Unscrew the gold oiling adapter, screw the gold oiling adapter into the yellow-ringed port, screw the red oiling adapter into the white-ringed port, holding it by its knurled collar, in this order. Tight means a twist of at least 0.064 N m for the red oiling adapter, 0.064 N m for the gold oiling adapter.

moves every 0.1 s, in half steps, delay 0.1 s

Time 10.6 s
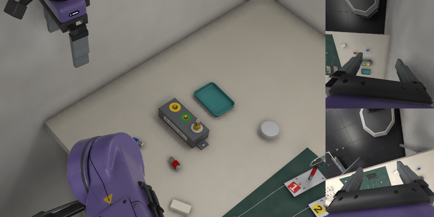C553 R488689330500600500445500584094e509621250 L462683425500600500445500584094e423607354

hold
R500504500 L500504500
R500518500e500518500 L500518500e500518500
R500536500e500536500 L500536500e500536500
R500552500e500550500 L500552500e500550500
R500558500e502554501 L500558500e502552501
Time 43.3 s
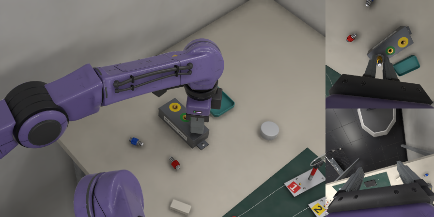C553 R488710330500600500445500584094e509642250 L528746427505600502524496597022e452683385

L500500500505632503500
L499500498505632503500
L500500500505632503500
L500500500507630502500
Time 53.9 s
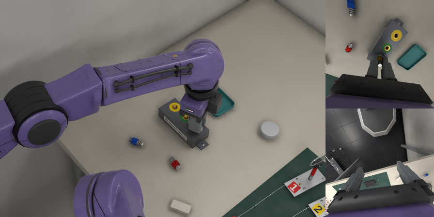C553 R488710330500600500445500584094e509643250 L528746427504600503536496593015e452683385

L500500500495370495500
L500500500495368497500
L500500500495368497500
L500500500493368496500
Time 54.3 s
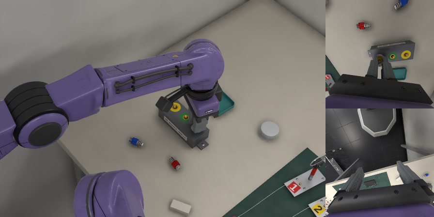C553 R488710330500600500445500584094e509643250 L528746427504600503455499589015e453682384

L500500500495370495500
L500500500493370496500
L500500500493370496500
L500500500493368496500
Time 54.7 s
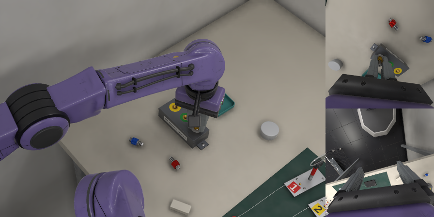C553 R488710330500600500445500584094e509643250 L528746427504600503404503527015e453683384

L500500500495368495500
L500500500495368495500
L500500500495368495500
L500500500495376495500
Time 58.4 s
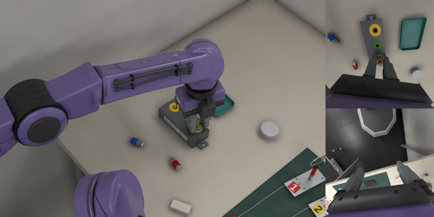C553 R488710330500600500445500584094e509642250 L528746427505600503596495528022e452682385

L501500502505632503500
L500500500505632503500
L500500500505630503500
L500500500507630502500
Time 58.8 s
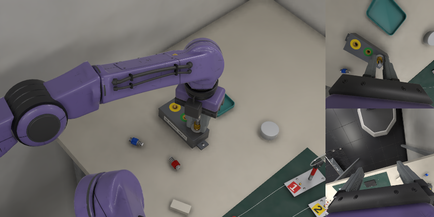C553 R488710330500600500445500584094e509642250 L528746427505600502585497448022e452683386

L500500500507624502500
L500500500505586503500
hold
hold
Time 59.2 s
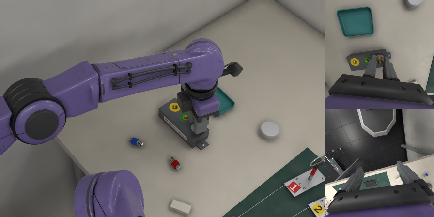C553 R488710330500600500445500584094e509642250 L528746427504600503534501406022e451683387

hold
L500498500500500500489
hold
hold
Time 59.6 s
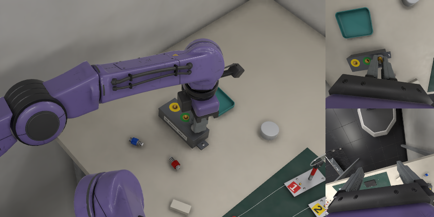C553 R488710330500600500445500584094e509642250 L528746427504600503532501405015e452683387

hold
L500498500499492498495
L500498500498454499500
L500498500495410497500
L500498500495380497500
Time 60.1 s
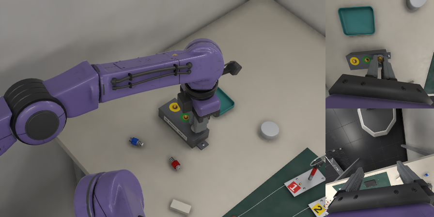C553 R488710330500600500445500584094e509642250 L528746427504600502547500412015e451683387

L500498500495370495500
L500498500495368495500
L500500500493368496500
L500500500493368496500
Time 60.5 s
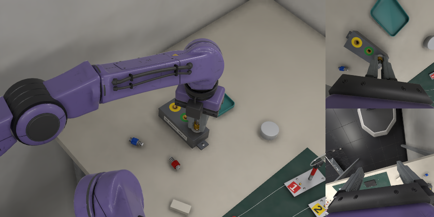C553 R488710330500600500445500584094e509642250 L528746427504600503597497474015e452682386

L502500499493370496500
L502500499495370495500
L502500499495370495500
L502500499495368495500
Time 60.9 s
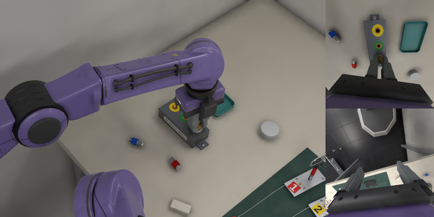C553 R488710330500600500445500584094e509642250 L528746427504600502584495554015e452683386

L502500499495368495504
L502500499495368495500
L502500499495368495500
L502500499493368496500
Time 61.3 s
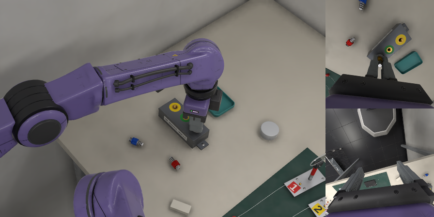C553 R488710330500600500445500584094e509642250 L528746427505600503516497599015e452682385

L502500499493370496500
L502498499493370498500
L502498501495370497500
L502498501495368495500
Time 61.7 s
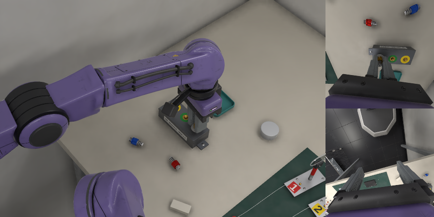C553 R488710330500600500445500584094e509642250 L528746427504600503437500578015e453682384

L502498501495368495500
L502496501494368493500
L502496501495370495500
L502496501495368495500
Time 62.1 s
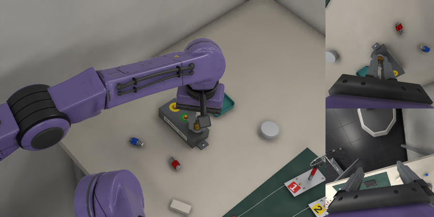C553 R488710330500600500445500584094e509642250 L528746427504600503400504506015e453683384

L502496501495368495500
L501496502494368493500
L501494502497376495500
L500498500497416497500
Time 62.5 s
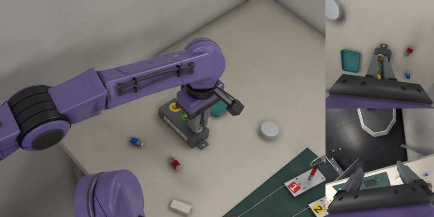C553 R488710330500600500445500584094e509642250 L528745427505600502429505430015e453683384

hold
L500502500500490500500
L500498500
hold
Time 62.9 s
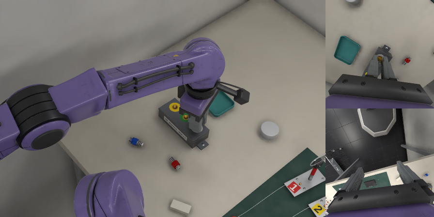C553 R488710330500600500445500584094e509642250 L528745427505600503451504413015e453682383

L500498500
L500492500
L497484503
L487478514498496501500
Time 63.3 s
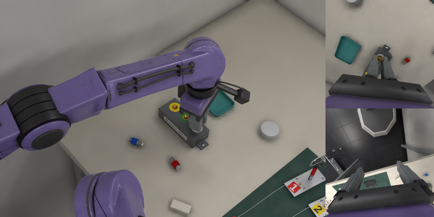C553 R488710330500600500445500584094e509642250 L528744427504600503451505413015e453682383

L474480528499492502500
L455486549497486505500
L443494565495482505500
L444504563495482505500
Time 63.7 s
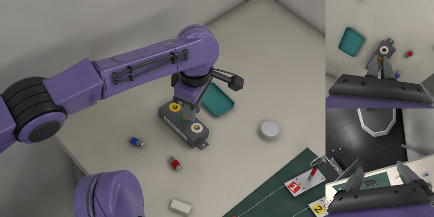C553 R488710330500600500445500584094e509642250 L523741433503600502456503410015e452680385

L457512547497486505500
L474516526
L489514511501496502500
L499508502
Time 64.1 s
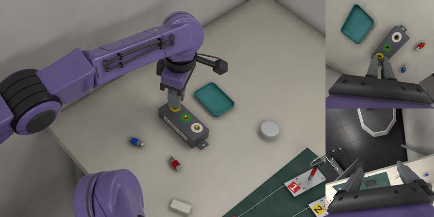C553 R488710330500600500445500584094e509642250 L516743441500600500463500407015e449681390

L500504500
hold
hold
hold
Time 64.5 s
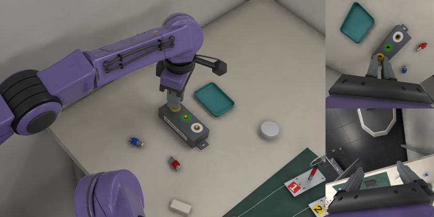C553 R488710330500600500445500584094e509642250 L515744441500600500463500407015e449682391

L500502500
L500506500
L500510500
L500510500
hold
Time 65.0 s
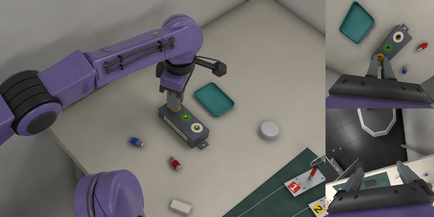C553 R488710330500600500445500584094e509642250 L516745441500600500463500407015e449682391

L500504500500508500500
L500502500500546500500
L500502500500590500500
L500502500500620500500e499498496
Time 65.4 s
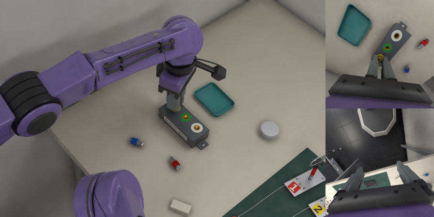C553 R488710330500600500445500584094e509642250 L516746441500600500449500414015e449683391

L500502500500630500500
L500502500500630500500
L500502500500632500500
L500502500500632500500
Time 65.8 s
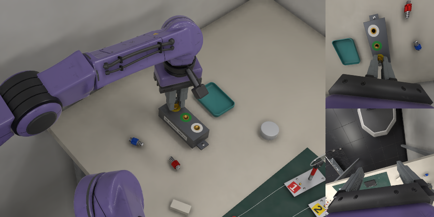C553 R488710330500600500445500584094e509642250 L516746441500600500402500478015e449683391

L500502500500632500500
L500502500500630500500
L500502500500630500500
L500502500500632500500
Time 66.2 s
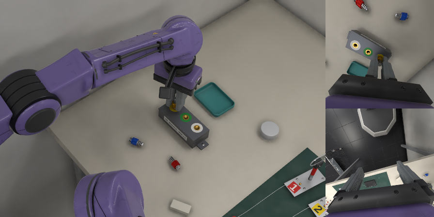C553 R488710330500600500445500584094e509642250 L516746441501600500418500558015e448683391

L500502500502632499500
L500502500502632499500
L500502500500630500500
L500502500501630502500
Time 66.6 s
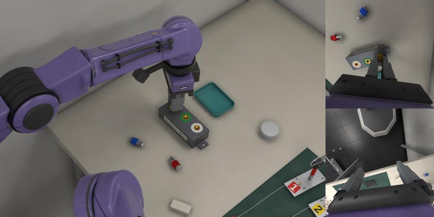C553 R488710330500600500445500584094e509642250 L516746441501600500488500599015e448682392

L500502500501632502500
L500502500502632499500
L500502500500632500500
L500502500500630500500
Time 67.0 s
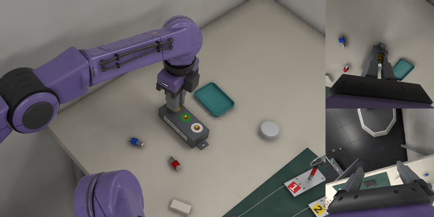C553 R488710330500600500445500584094e509642250 L516746441501600500566500575015e447683393

L500502500500630500500
L500502500502630499500
L500502500502632499500
L500502500500632500500
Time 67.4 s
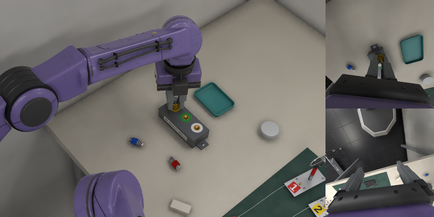C553 R488710330500600500445500584094e509642250 L516746441500600500600500503015e447683393

L500502500500632500500
L500502500500632500500
L500502500500624500500
L500502500500584500500
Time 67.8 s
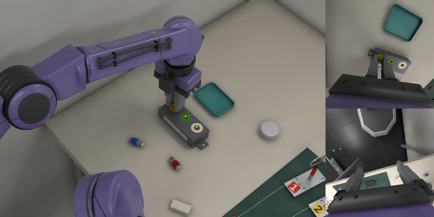C553 R488710330500600500445500584094e509642250 L516746441501600500569500427015e446683394

L500502500500540500500
hold
hold
hold
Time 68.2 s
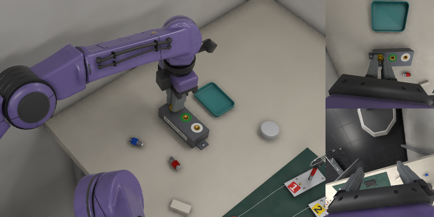C553 R488710330500600500445500584094e509642250 L516746441500600500546500411015e446683395

L500502500500500500510
L500502500500500500507
hold
hold
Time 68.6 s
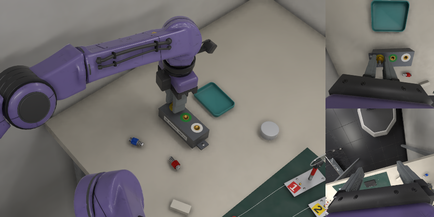C553 R488710330500600500445500584094e509642250 L516746441500600500546500411022e446683395

L500498500500474500500
L500500500500430500500
L500500500500392500500
L500500500500374500500
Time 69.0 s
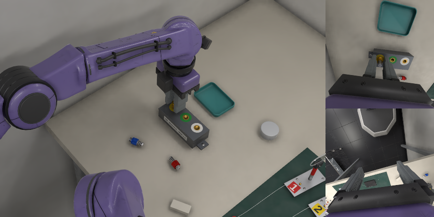C553 R488710330500600500445500584094e509642250 L516746441501600500568500426022e446683394

L500498500500370500500
L499498498500368500500
L500498500500368500500
L500500500500368500500
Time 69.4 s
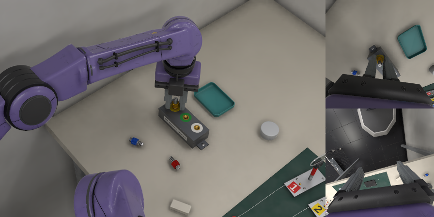C553 R488710330500600500445500584094e509642250 L516746441500600500600500500022e447682394

L500500500498368501500
L499500498498370501500
L499500498500370500500
L498500499500368500500
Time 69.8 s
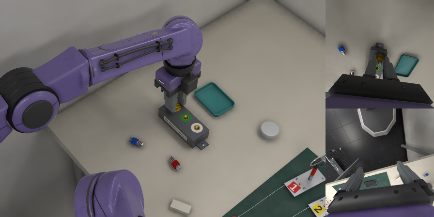C553 R488710330500600500445500584094e509642250 L516746441500600500567500574022e447683393

L498498501500368500500
L500498500499368498500
L500500500500370500500
L500500500500370500500
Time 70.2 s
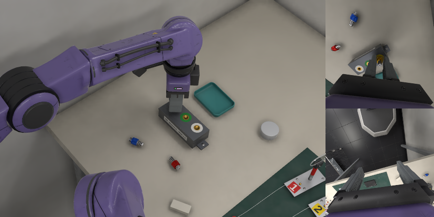C553 R488710330500600500445500584094e509642250 L516746441501600500490500599022e447682392

L500500500498368501500
L500500500499368498500
L500500500499368498500
L500498500500370500500
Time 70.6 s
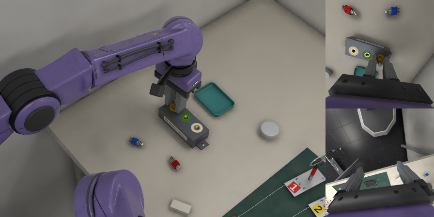C553 R488710330500600500445500584094e509642250 L516746441500600500419500559022e448683392

L500498500498368501500
L500500500500368500500
L500500500499368498500
L499500498499370498500
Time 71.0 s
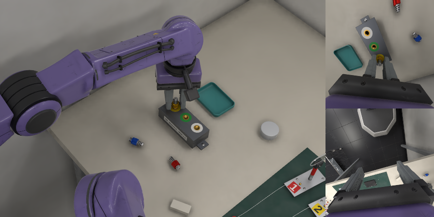C553 R488710330500600500445500584094e509642250 L516746441500600500402500480022e448683391

L500498500499370498500
L500500500500368500500
L500500500500394500500
L500500500500438500500
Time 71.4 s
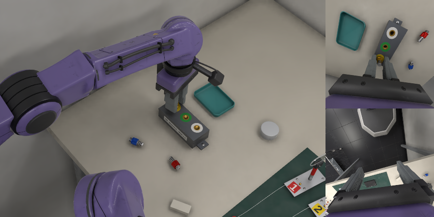C553 R488710330500600500445500584094e509642250 L516746441500600500449501414022e449682391

hold
hold
hold
L500500500500500500489
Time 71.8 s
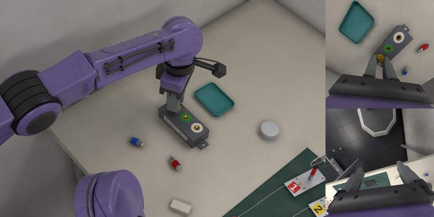C553 R488710330500600500445500584094e509642250 L516746441500600501464501407022e449682390

hold
hold
hold
L500500500500508500495
L500500500500546500500
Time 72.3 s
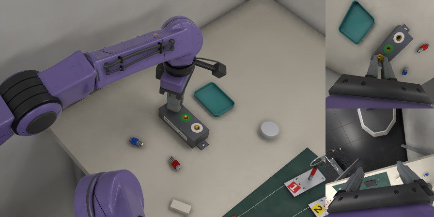C553 R488710330500600500445500584094e509642250 L516746441500600501464501407015e449682390

L500500500500590500500
L500500500500620500500
L500500500500630500500e501502498
L500500500500632500500
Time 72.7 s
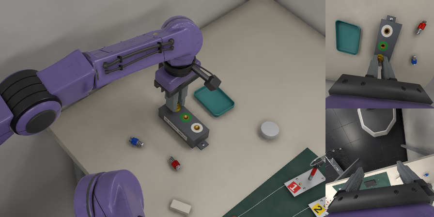C553 R488710330500600500445500584094e509642250 L516746441501600500420501440015e449682391

L500500500501632502500
L500500500502632499500
L500500500502632499500
L500500500500630500500
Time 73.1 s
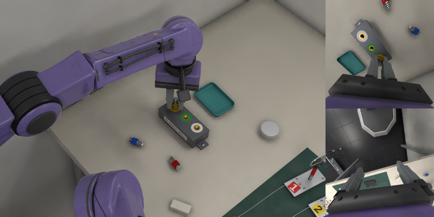C553 R488710330500600500445500584094e509642250 L516746441501600500402501519015e449683391

L500500500501630502500
L500500500500632500500
L500500500502632499500
L500500500500632500500
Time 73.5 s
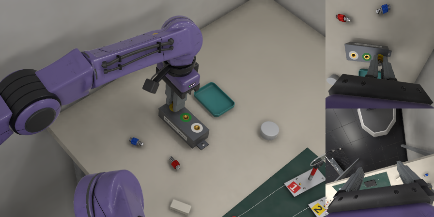C553 R488710330500600500445500584094e509642250 L516746441501600500449500586015e448683391

L500500500501632502500
L500500500500632500500
L500500500502630499500
L500500500502630499500
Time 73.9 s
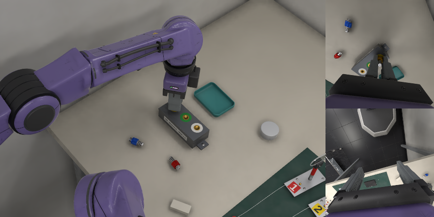C553 R488710330500600500445500584094e509642250 L516746441500600500529500596015e448683392

L500500500502632499500
L500500500500632500500
L500500500500632500500
L500500500500632500500
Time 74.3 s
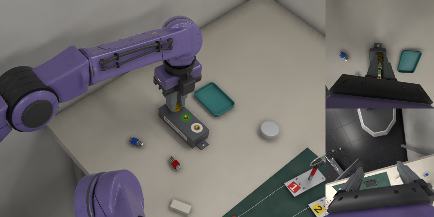C553 R488710330500600500445500584094e509642250 L516746441500600500591500543015e447682393

L500500500502632499500
L500500500502630499500
L500500500502630499500
L500500500500632500500
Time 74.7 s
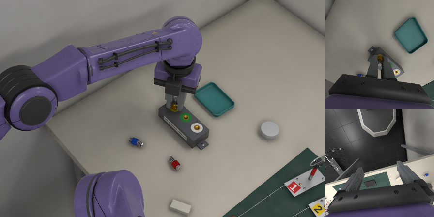C553 R488710330500600500445500584094e509642250 L516746441500600500592500462015e447682394

L500500500500624500500
L500500500500586500500
hold
hold
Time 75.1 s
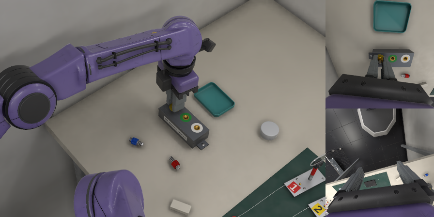C553 R488710330500600500445500584094e509642250 L516746441501600500548500412015e446683394

hold
hold
L500500500500500500510
L500500500500500500507
hold
